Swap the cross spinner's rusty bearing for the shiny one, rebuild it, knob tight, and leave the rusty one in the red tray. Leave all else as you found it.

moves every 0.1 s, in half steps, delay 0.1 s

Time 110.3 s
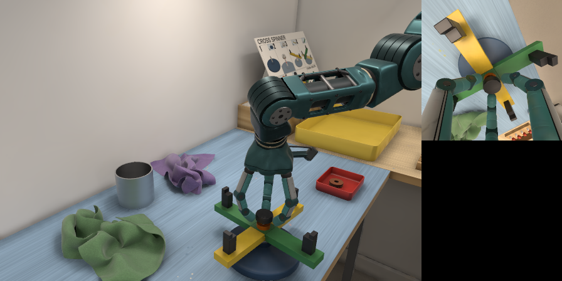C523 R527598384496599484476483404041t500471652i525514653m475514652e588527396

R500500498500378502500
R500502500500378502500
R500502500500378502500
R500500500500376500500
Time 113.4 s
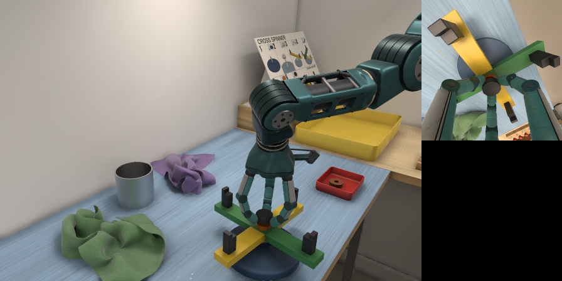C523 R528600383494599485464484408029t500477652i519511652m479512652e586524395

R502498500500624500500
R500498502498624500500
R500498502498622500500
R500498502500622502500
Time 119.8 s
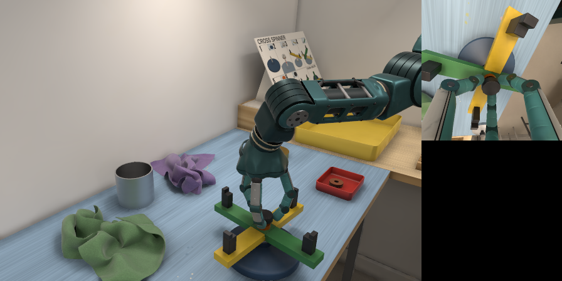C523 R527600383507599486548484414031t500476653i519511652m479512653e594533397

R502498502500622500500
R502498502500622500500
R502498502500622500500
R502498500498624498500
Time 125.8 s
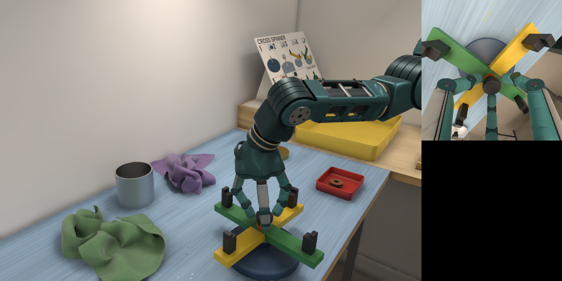C523 R527599384513599491581484443041t500471653i525515652m475514653e597536399

R500500500500524500500t500510496i487493495m513493494
R502500500500558500500t500518491i479488488m522487487
R502500500500594500500t500522489i475486485m527485484
R502498500500614500500t500517492i482490490m521488488
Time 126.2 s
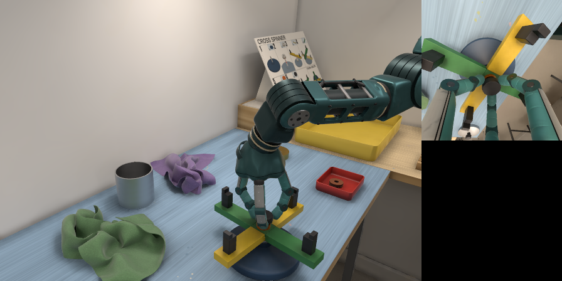C523 R527600384511599488565484426030t500476652i519511651m479512652e595534398

R502496500500618500500t500518492i479488488m524486486
R502496500500618500500t500520490i477486485m527484483
R502496500500620500500t500523489i474485483m529483481
R500496500500620500500
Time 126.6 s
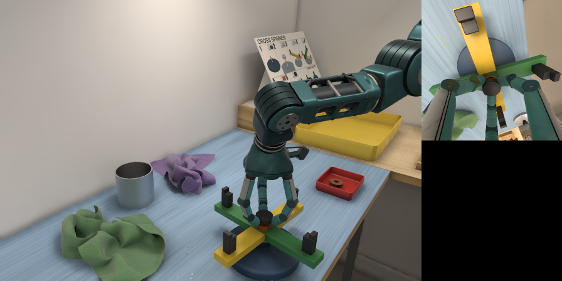C523 R528600383498599484489484402028t500477651i518511651m480512652e588527396

R500496500498616500500
R500496502498598500500t500522489
R500496502498580498500
R500496502498572500500
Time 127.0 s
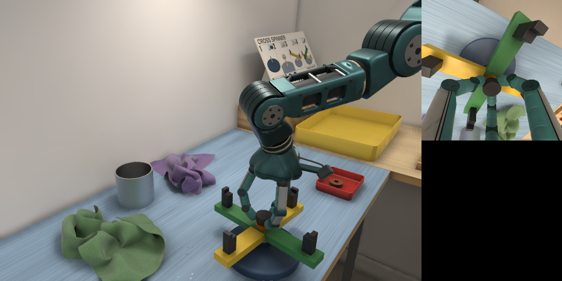C523 R528600383487599491422484440028t500478651i518510651m480512652e581519396

R500496502500568500500
R500496502500568500500
R500496502498568502500
R500496502498570502500
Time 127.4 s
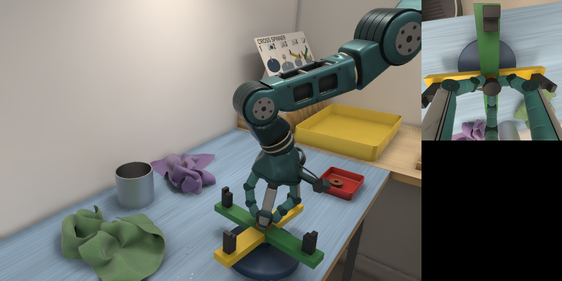C523 R528600383485599498404485478028t500478651i518511651m480512652e578514397

R502496502498570502500
R502496502500570502500
R502496502500570502500t500521489m530482480
R502496502500570502500
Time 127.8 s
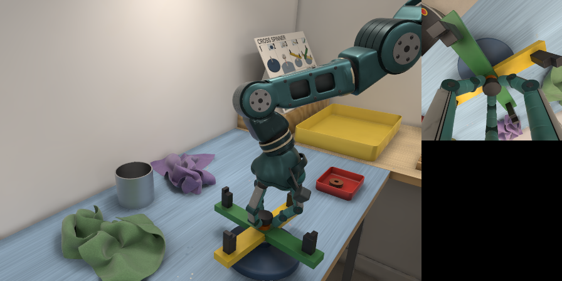C523 R527600383486599506407484533028t500478651i518511651m480512652e581520400

R502496502500566502500
R502496502498552502500
R504498503500486500500
hold
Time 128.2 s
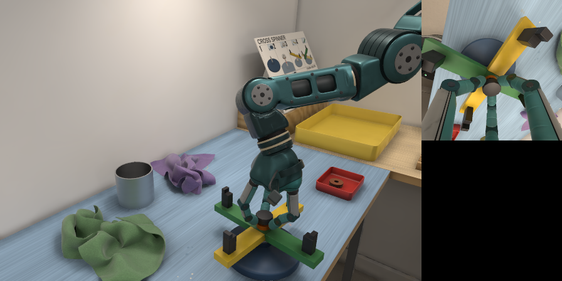C523 R527600383489599511429484569028t500479651i518511651m479512652e584524402

hold
Rt500519490i473486482m531482478
Ri473486482
R503496505500508502500i473486482
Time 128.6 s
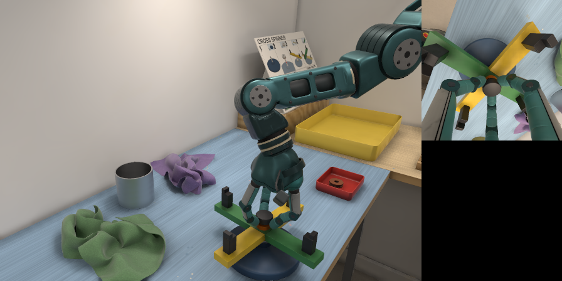C523 R527600383488599510420485558027t500479650i518510651m479512652e582522401

R503494506500528502500i473486482m531482479
R505492509499546504500i473486482
R505492509500556502500t500519491i473487483
R505492507500554502500t500520490i472487482m531482478
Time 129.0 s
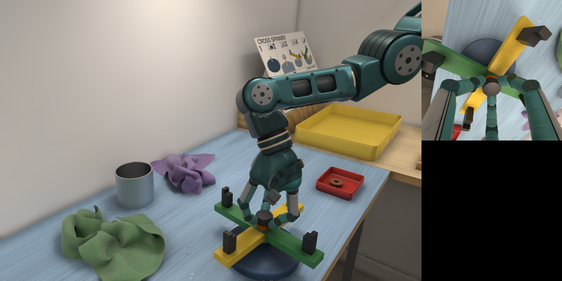C523 R527600383489599511431484571028t500478651i518511651m479512652e585525402

R504492503500534502500t500522490i472486482m529483480
Ri471485481m527484481
Ri470485481
R500494502t500520490i470485480
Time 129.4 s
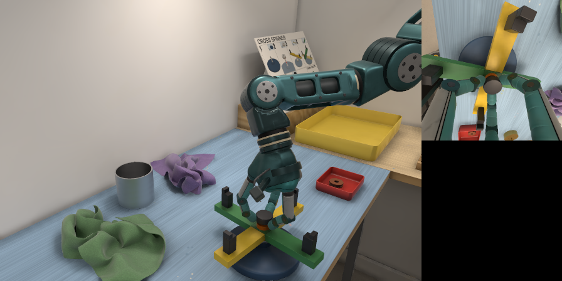C523 R528600383493599513449485585028t500478651i521512652m482510651e587528403

R500492502t500513494i479489489m518490489
Rt500503499i495497498m505497498
Rt500499500i501500500m499500500
Rt500499500m499501500
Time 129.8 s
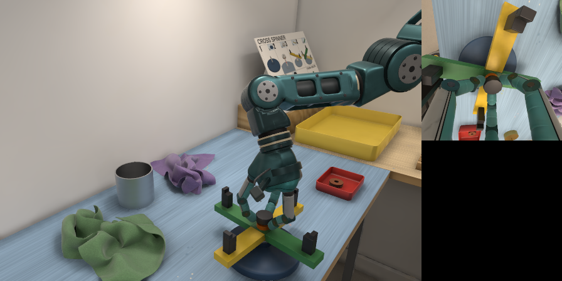C523 R528600383493599513450485585028t500478651i521512652m482510651e587528404

Rt500499499i500500499m499501499
Rt500499499i501500499m498501499
Rt500493500i505503499m493504500
R500498500t500485501i511506500m488507501
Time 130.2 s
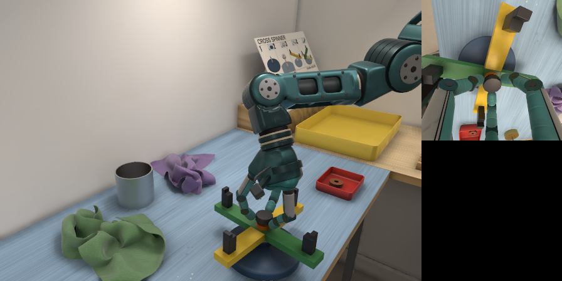C523 R528599384492599514451484586034t500475651i524514652m480512651e588529404

R500494500500508500500t500482501i513508500m485509501
R500484500500526500500t500489501
R500468500500542500500i505503500
R500450500500550500500
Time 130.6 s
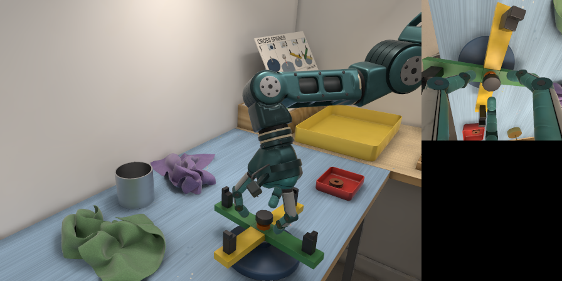C523 R528597384493599514458484589066t500457652i536521652m465520652e589530404

R500436500500550500500
R500430500500546500500
R500432500500540500500
R500446500500532500500
